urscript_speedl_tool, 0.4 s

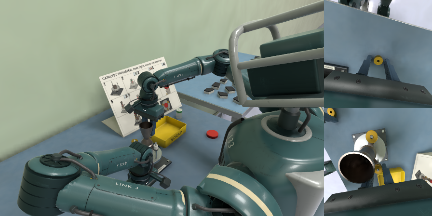R -51 536 744, -1 100 -1, -81 0 59, 24. L -66 657 510, 0 100 0, -63 0 -78, 37. Base. Camera 672, 0 50 86, 100 0 0

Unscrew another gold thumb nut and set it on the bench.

speedl(in_tool([-0.002, 0.001, 0.000, 0.01, 0.00, -1.01]), a=5) # right
rq_move(165) # right
speedl(in_tool([-0.007, 0.016, -0.132, 0.00, 0.00, -0.31]), a=5) # left
rq_move(169) # left
set_base([0.000, 0.000, 0.000])
